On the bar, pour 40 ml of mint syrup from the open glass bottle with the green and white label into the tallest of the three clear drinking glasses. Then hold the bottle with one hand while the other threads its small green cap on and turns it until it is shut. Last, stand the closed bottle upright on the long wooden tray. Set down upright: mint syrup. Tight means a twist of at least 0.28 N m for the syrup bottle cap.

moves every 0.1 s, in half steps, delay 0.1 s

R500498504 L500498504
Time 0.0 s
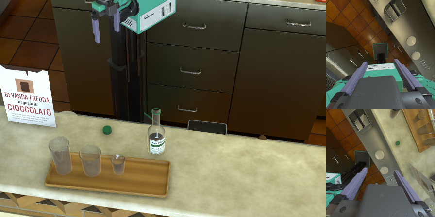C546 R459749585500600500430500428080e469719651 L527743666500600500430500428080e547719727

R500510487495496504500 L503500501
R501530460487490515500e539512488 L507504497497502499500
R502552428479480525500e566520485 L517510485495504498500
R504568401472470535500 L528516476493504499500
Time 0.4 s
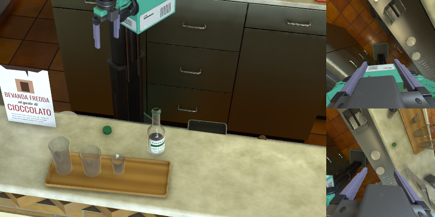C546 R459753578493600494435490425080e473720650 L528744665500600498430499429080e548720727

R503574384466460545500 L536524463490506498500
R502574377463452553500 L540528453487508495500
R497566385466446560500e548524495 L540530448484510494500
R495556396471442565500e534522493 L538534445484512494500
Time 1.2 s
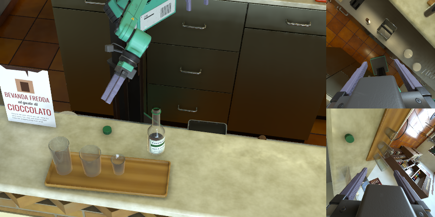C546 R458780532450556434535443426080e493731644 L544758641505597478420491441080e556724722

R507516448491450584500 L521534433479514492500e512512483
R505510458494456587500 L517534432479514492500e511514481
R503506470496462590500 L511534433477514493500e513516481
R505504478497466592500 L504532434477516493500
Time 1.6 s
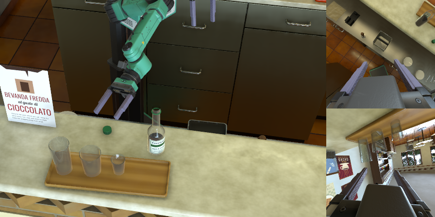C546 R459784520453520414584480450080e505746639 L549766626507592462413487452080e559727718

R511500486500472593500 L501530436477516493500
R513498494500478595500 L496530435477516493500
R515498499500482595500 L490528436477516493500
R518498505500484595500 L484528437477516493500
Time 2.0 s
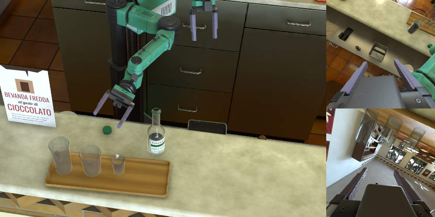C546 R461785517468492406584544468080e515779638 L549774610506585447407485466080e561731713

R519498511499488596500 L480526439476516491500
R519498517499492596500 L476524440474516492500
R525500521500492595500 L468522442474516492500
R529504524500494595500 L465522444474518492500e491520471
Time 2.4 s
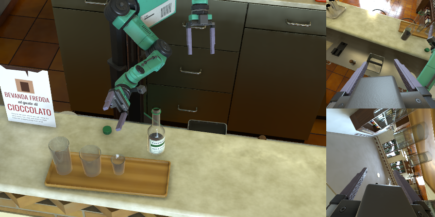C546 R466786519488478403536590475080e505812641 L545780596503574433403486480080e562736707

R531508529501494597500e409584523 L459522446474518492500
R535512532501492597500e405568523 L456520448474516492500
R538518533504488598500 L450520450474516492500
R540524534505486599500 L446518455474518492500
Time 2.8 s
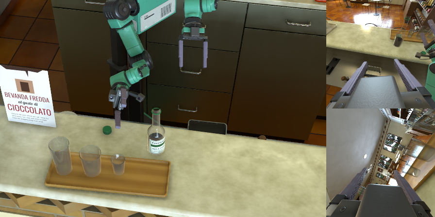C546 R473789524510480403467591477080e486831647 L536785583498560420401490495080e560740701

R546530536503480600500 L440518457474518492500
R554538539504472602500 L437516461477518493500e479534464
R555542538505468599500 L443514467480516494500e482534466
R552544535504466589500 L451512475480512494500e481528474
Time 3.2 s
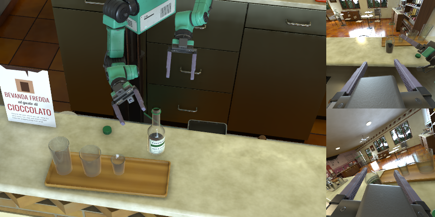C546 R484797532535501406416544469080e457837649 L523790573489546412401496510080e555746693

R545538530505468571500 L464508484485508496500e482522480
R533526524502474552500 L479504492490506498500e490516487
R521514517502484532500 L488500499
hold
